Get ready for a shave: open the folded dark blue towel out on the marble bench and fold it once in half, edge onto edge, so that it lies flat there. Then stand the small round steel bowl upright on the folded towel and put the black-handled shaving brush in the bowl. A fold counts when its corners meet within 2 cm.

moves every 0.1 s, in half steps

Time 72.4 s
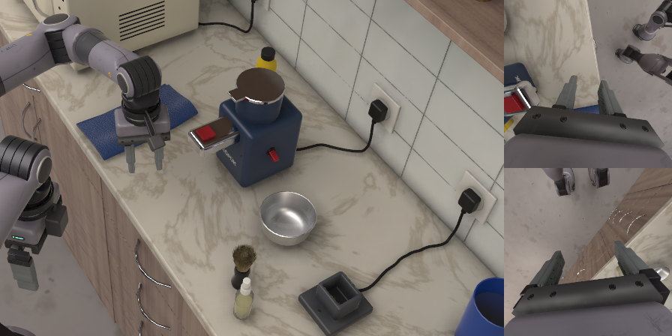C550 R440753411500600500518500598094e414710344 L471786486504600493402503480041e426758542

L505486481508502494500e518474486
L502486484507502496500e515476489
L503488488507502496500e513480491
Re498500500 L502490490507502497500e510482492
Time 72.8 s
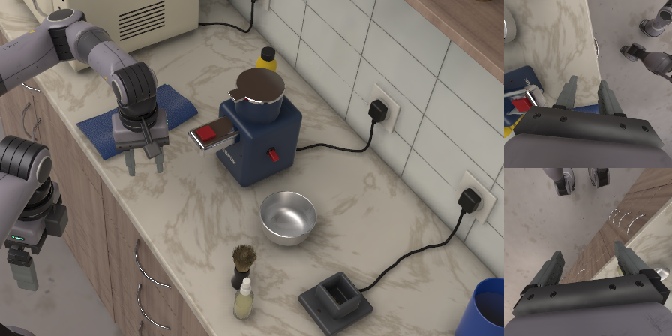C550 R439753411500600500518500598094e415709343 L471783483508600499402508482041e429753539

L502492492505500497500e508484492
Le503492497
L500498498
hold
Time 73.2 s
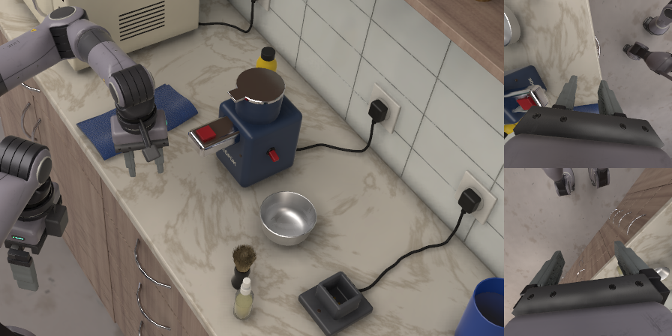C550 R440753411500600500518500598094e414709344 L472782481509600501402509482041e430751538

hold
L525504500500502498500
L552510498
L575514495501504496500
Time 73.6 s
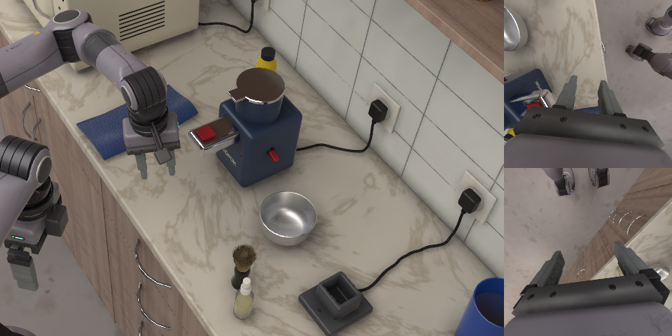C550 R440753411500600500518500598094e414709344 L479784481510599501402510483041e432751536

L590516495501504494500
L598518494501504494500
L602518495501506494500
L602518495502506492500
